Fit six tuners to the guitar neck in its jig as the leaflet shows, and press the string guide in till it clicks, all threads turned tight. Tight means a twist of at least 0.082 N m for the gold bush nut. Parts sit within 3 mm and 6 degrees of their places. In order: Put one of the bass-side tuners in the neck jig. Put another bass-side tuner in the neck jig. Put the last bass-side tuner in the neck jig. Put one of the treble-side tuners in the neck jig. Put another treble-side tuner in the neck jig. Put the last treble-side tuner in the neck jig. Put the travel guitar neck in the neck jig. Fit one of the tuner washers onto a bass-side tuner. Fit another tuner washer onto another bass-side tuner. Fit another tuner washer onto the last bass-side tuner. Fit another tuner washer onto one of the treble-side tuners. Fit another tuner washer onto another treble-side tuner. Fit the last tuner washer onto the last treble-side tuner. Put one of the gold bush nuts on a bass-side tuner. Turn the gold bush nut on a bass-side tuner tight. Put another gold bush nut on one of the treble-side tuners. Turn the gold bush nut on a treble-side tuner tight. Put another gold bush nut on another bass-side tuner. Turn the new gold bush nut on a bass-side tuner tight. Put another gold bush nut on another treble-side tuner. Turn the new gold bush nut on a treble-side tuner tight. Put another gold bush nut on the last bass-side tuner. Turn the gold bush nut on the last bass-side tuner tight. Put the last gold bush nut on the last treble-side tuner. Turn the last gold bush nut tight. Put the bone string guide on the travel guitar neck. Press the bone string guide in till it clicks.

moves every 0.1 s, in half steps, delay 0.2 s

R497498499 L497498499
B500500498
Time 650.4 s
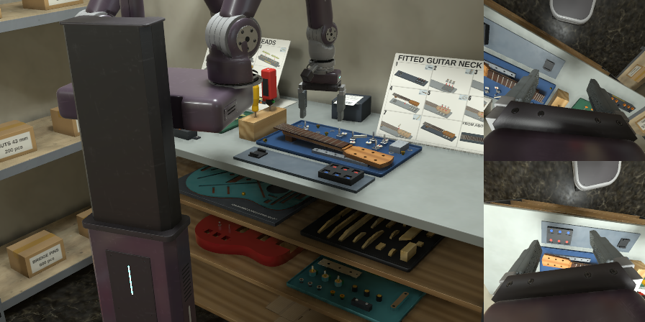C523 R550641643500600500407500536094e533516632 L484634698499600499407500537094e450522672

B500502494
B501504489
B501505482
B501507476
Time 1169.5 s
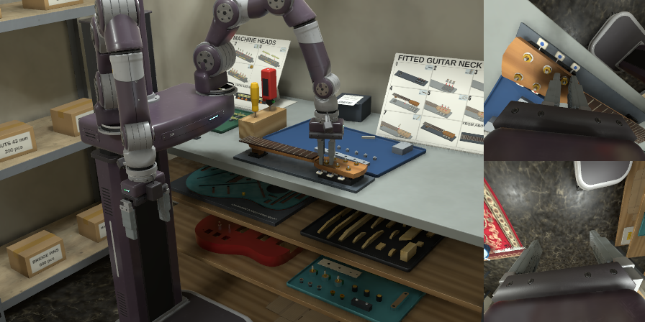C523 R438677561500600500563500578094e430553582 L554682660500600499400500504018e525563676

hold
L499498503500500500500
hold
hold
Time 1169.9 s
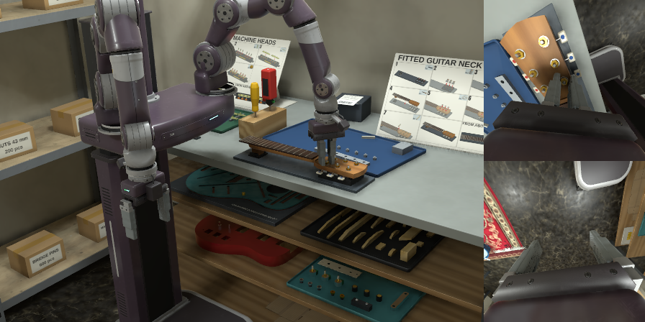C523 R438677561500600500563500578094e430553582 L554682659500600499403500474018e525563676

hold
hold
hold
L499500503
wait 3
L498498501500500500489
hold
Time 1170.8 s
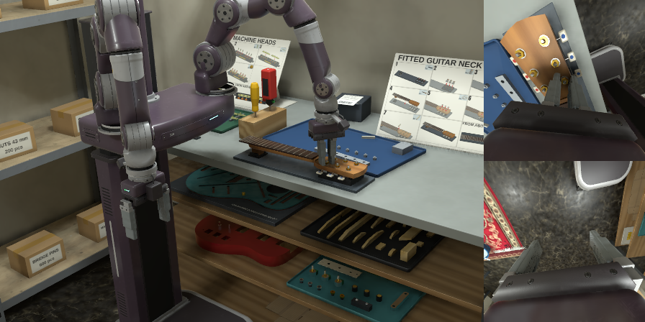C523 R438677561500600500563500578094e430553582 L554682660500600499403500474018e526563676

hold
hold
L498498501499526498500
L498498501501572497500
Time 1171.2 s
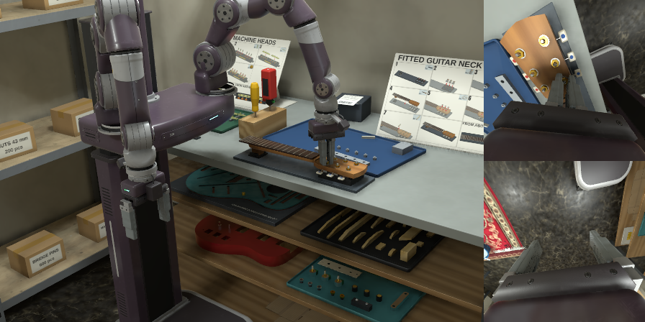C523 R438677561500600500563500578094e430553582 L554682660500600499403500474011e526563676

L498500501502604499500
L498500501502614499500
L498500501500614500500
L498500501502616499500
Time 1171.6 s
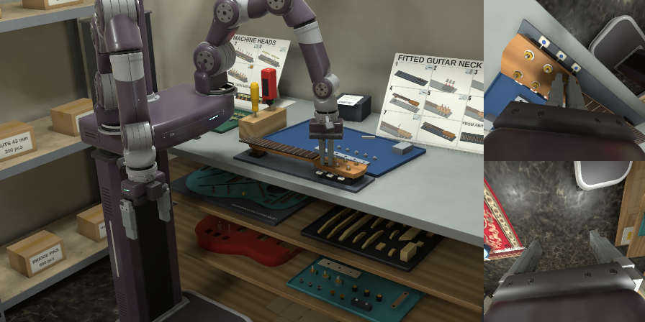C523 R438677561500600500563500578094e430553582 L554682660501600499409501541011e525563676

L498500501501616497500
L498498501501616497500
L497498502502616499500
L498500504502616499500
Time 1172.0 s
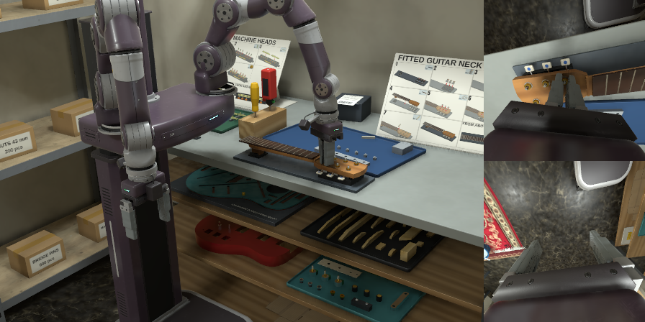C523 R438677561500600500563500578094e430553582 L554682660501600499473502596011e525563676

L498498504502616499500
L498498504502616499500
L498500504503616498500
L498498504503616498500
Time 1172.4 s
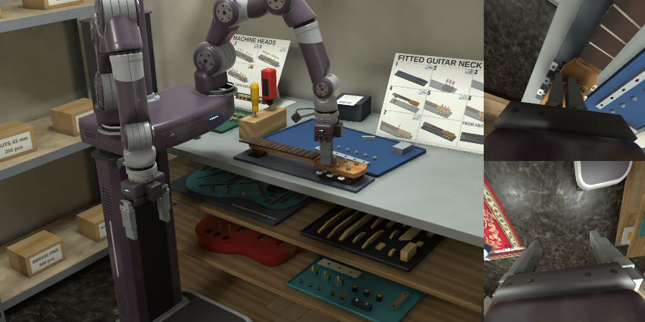C523 R438677561500600500563500578094e430553582 L554682660500600498556501583011e525563676

L499498503502616499500
L499498503502616499500
L499498503501616497500
L499498503501616497500
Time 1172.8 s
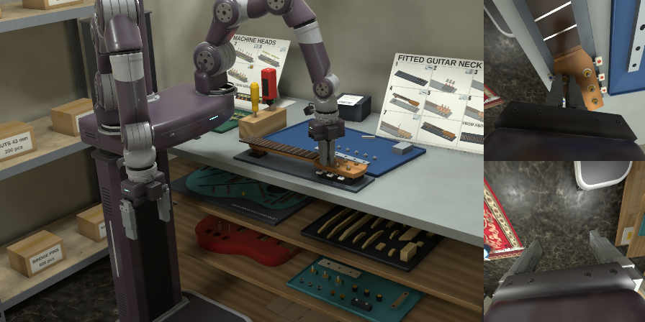C523 R438677561500600500563500578094e430553582 L554682660500600498599500511011e525563676

L499498503502616496500
L499498503502616496500
L499498503502616499500
L499498503502614499500
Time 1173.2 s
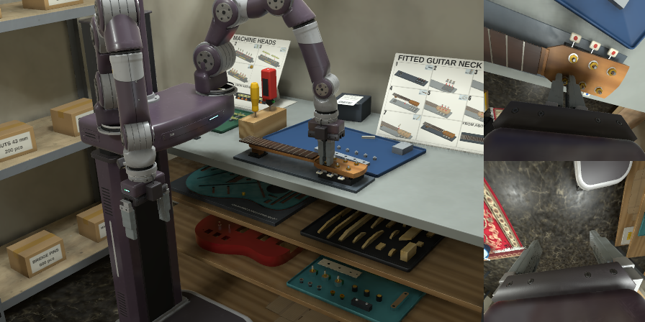C523 R438677561500600500563500578094e430553582 L554682660500600499572499430011e525563676

L499498503501616497500
L499498503501616497500
L501498502501590497500
L501498502499544498500
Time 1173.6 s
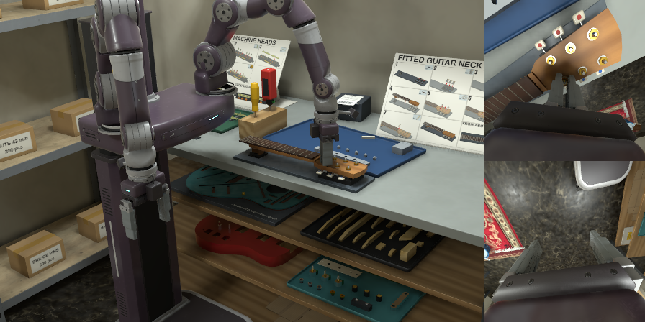C523 R438677561500600500563500578094e430553582 L554682660500600499493499400011e525563676

hold
hold
hold
L501498502500500500510
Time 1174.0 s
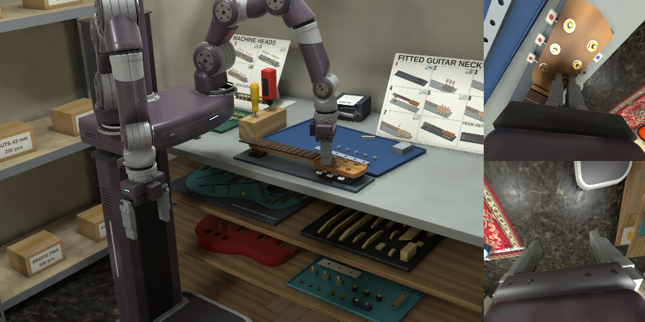C523 R438677561500600500563500578094e430553582 L554683660500600498474499403011e525563676

L501498502500500500507
hold
hold
L497498502500474500500
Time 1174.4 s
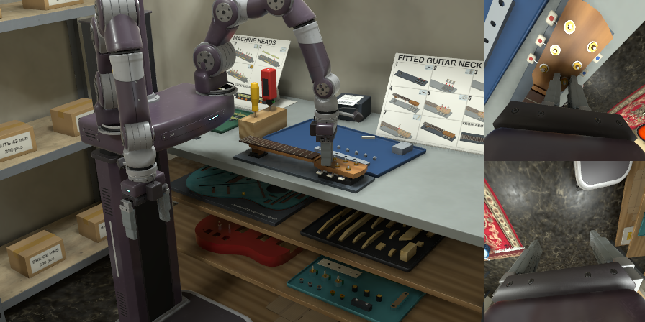C523 R438677561500600500563500578094e431553582 L554682660500600499474499403018e525563676

L497498502500428500500
L498498501498396501500
L498498501498386501500
L499498503499384503500
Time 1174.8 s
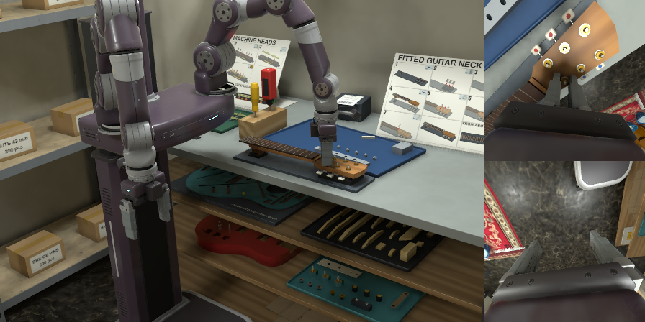C523 R438677561500600500563500578094e430553582 L554682660501600499520498402018e525563676

L498498501499384503500
L500500500498384501500
L498500501498384501500
L499498503499384503500
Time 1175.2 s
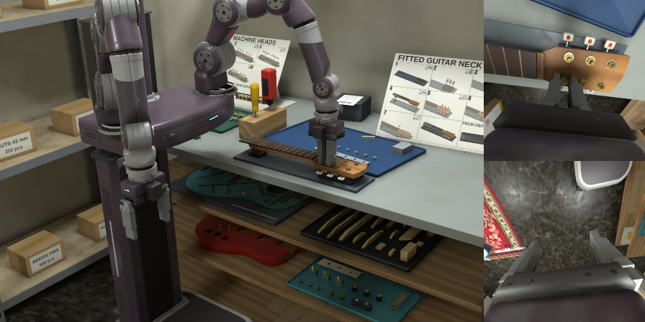C523 R438677561500600500563500578094e430553582 L554682660501600499588499452018e525563676

L499498503499384503500
L498498501498384501500
L498498501498384501500
L498498501498384501500
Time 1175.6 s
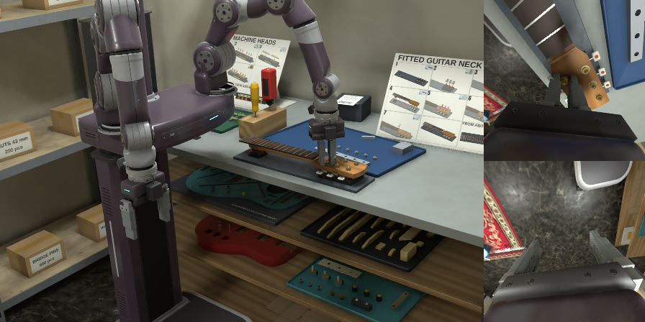C523 R438677561500600500563500578094e430553582 L554682660501600499593500536018e525563676

L498500501498384501500
L500500500498384501500
L501498502498384504500
L499498503497384502500
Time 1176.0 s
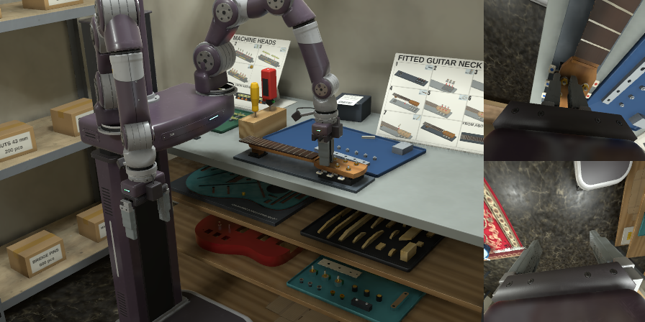C523 R438677561500600500563500578094e430553582 L554682660501600499532500595018e525563676

L498498501498384501500
L498498501498384501500
L498498501498384501500
L498498501498384501500
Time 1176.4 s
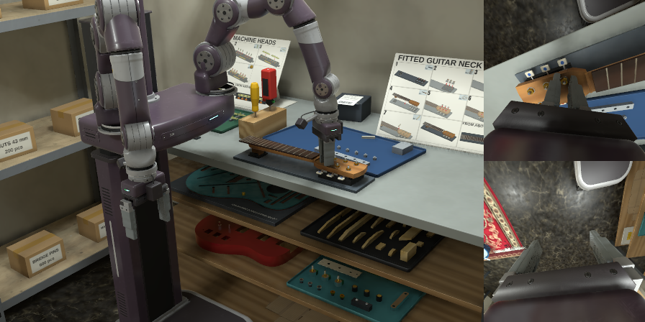C523 R438677561500600500563500578094e430553582 L554682660501600499448501586018e525563676

L498500501498384501500
L499500503498384501500
L499498503498384501500
L498498501498410501500
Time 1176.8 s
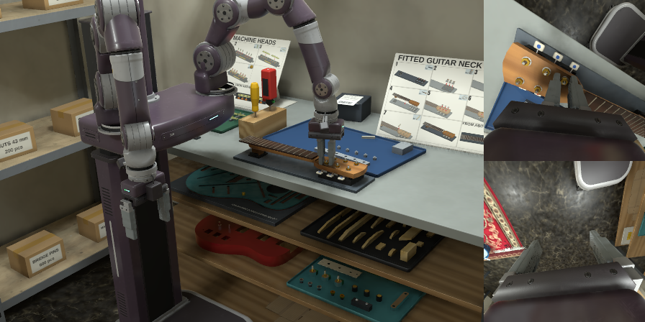C523 R438677561500600500563500578094e430553582 L554682660501600499401501515018e525563676

L498498501498456501500
hold
hold
L498498501500502500489
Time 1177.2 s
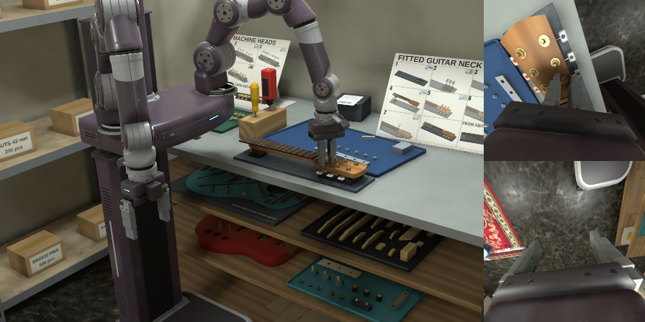C523 R438677561500600500563500578094e430553582 L554682660500600499404500474018e525563676

hold
hold
hold
L499498503500508500500
L499500503500548500500
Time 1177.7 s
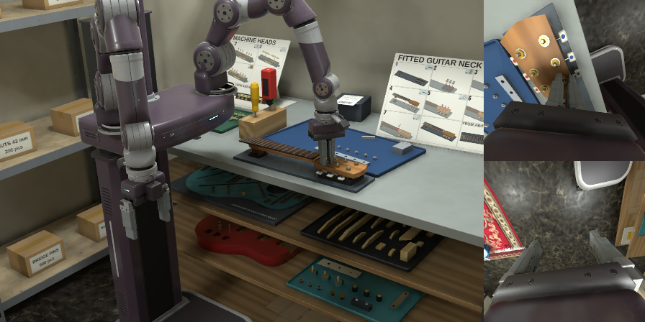C523 R438677561500600500563500578094e430553582 L554682660500600499403500474011e525563676

L498500501501592497500
L498500501501612497500
L499500503502614499500
L499500503502616499500
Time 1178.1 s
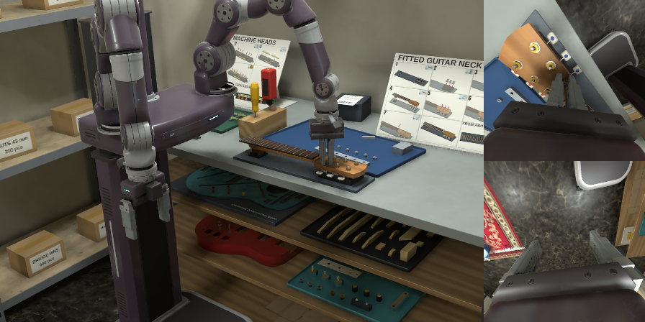C523 R438677561500600500563500578094e430553582 L554682660501600499402501520011e525563676

L498500501502616499500
L498500501502616499500
L499500503501616497500
L499500503501616497500
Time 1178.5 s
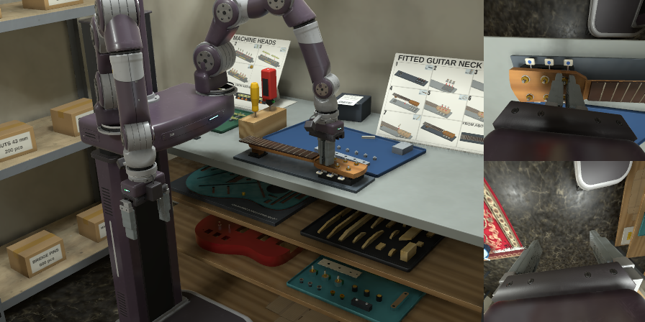C523 R438677561500600500563500578094e430553582 L554682660500600499452501588011e525563676

L498500501502616499500
L498500501502616499500
L499500503502616499500
L499500503501616497500
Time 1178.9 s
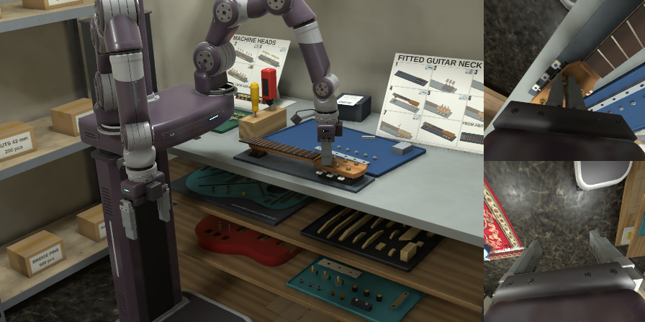C523 R438677561500600500563500578094e430553582 L554682660500600499537501593011e525563676

L499500503501616497500
L499500503502616496500
L499500503502616496500
L499500503502616499500
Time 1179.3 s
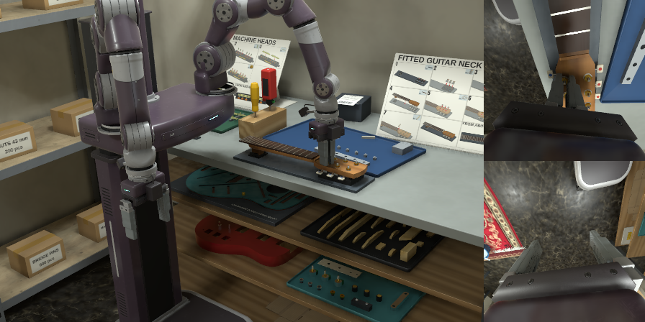C523 R438677561500600500563500578094e430553582 L554682660500600498595501532011e525563676

L499500503502616499500
L499498503501616497500
L499498503501616497500
L499498503501616497500
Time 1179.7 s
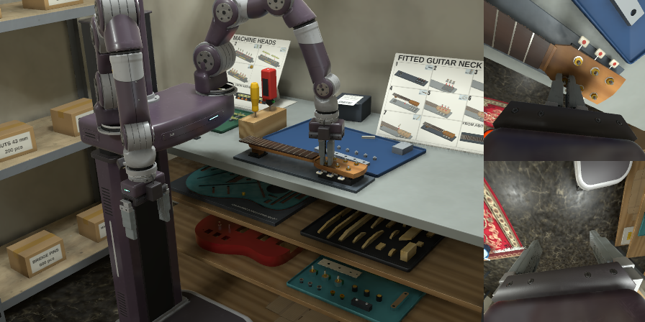C523 R438677561500600500563500578094e430553582 L554682660500600499585500448011e525563676

L499498503501614497500
L499498503501616497500
L499498503501608497500
L499498503501568497500
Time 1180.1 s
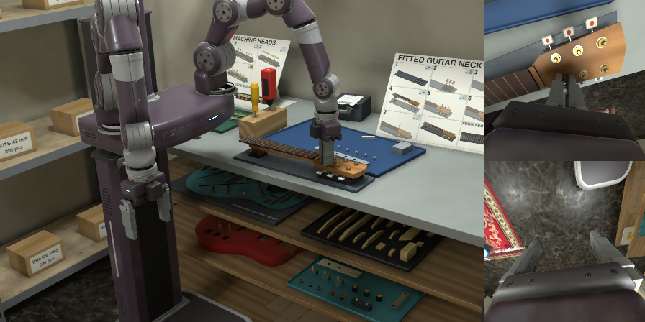C523 R438677561500600500563500578094e430553582 L554682660500600499515499401011e525563676

hold
L499498503500504500500
hold
hold
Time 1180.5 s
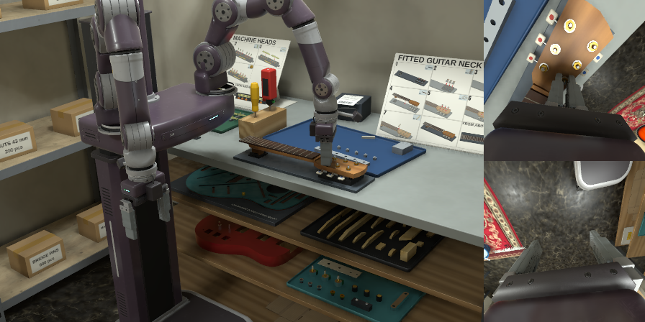C523 R438677561500600500563500578094e430553582 L554683660501600499474499403011e525563676

L499498503500500500510
L499498503500500500507
hold
hold
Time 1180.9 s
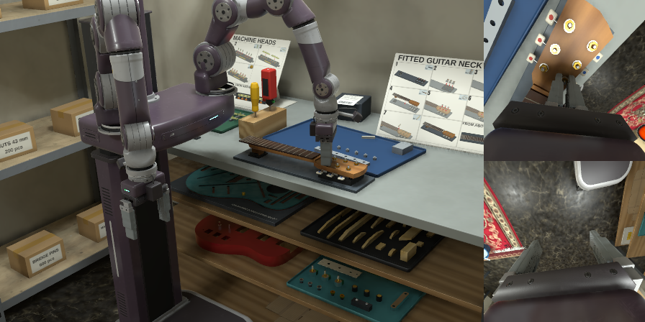C523 R438677561500600500563500578094e430553582 L554682660500600499474499404021e525563676

L500500500500492500500
L500498500500450500500
L498498501498408501500
L498498501498388501500
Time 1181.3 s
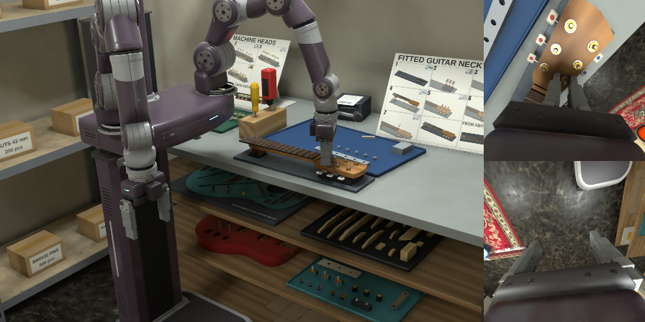C523 R438677561500600500563500578094e430553582 L554683660500600499481499402018e525563676

L498498501498384501500
L498498501499384503500
L499498503499384503500
L499500503498384501500
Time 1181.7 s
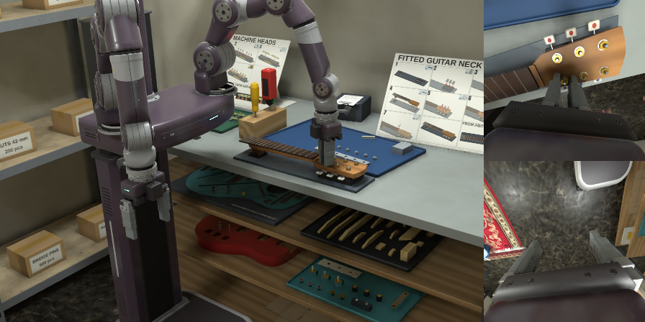C523 R438677561500600500563500578094e430553582 L554682660501600498559498420018e525563676

L498500501498384501500
L498498501499384503500
L498498501499384503500
L498500501498384501500
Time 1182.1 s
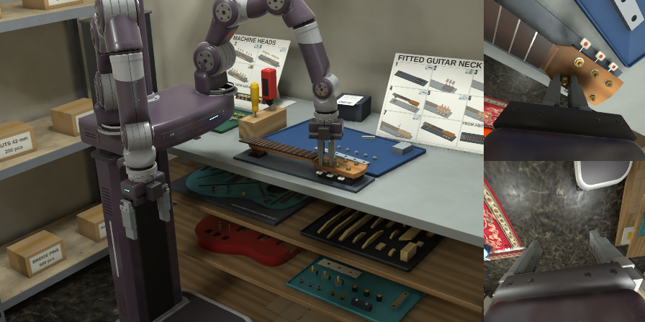C523 R438677561500600500563500578094e430553582 L554682660501600499600499494018e525563676

L499500503498386501500
L499498503498386501500
L498498501498384501500
L498498501497384502500
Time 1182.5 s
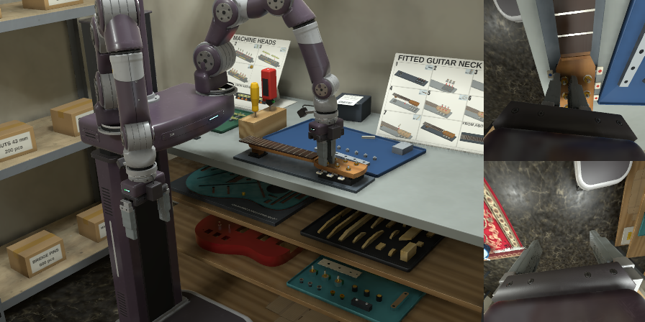C523 R438677561500600500563500578094e430553582 L554683660501600499569500572018e525563676

L498498501497384502500
L501498502499384503500
L500498500499384503500
L498498501498384501500
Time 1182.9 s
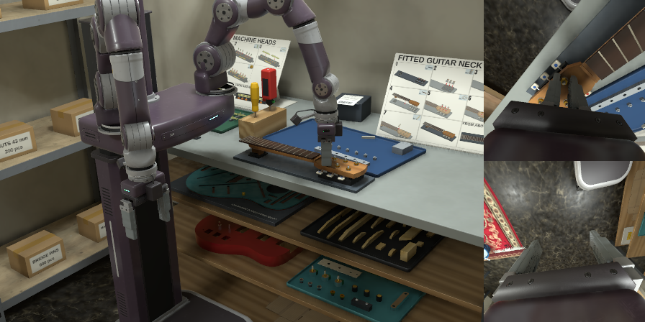C523 R438677561500600500563500578094e430553582 L554682660501600499489501599018e525563676

L498498501498384501500
L499498503498384501500
L499500503498384501500
L498500501498384501500
